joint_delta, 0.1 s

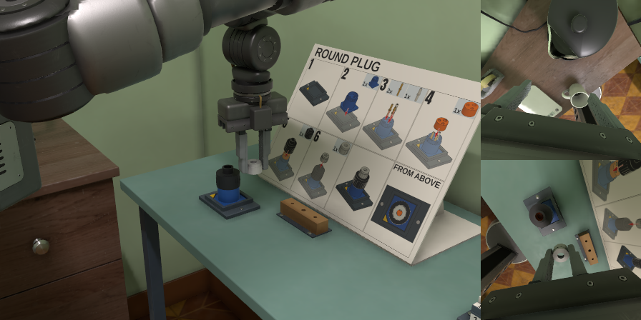R joints 106 37 -116 105 -71 8 -70, 515 -284 107, 0 -1 -100, 73 -69 0, 28. L joints -25 138 23 118 -58 31 147, 435 411 277, 0 0 -100, 0 -100 0, 110. Torso joints 686. Base. Camera -327 -656 502, 83 39 -39, 42 -91 -2

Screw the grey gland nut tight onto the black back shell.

R496432502456514517339472 L500500501501500500501500 B500500500
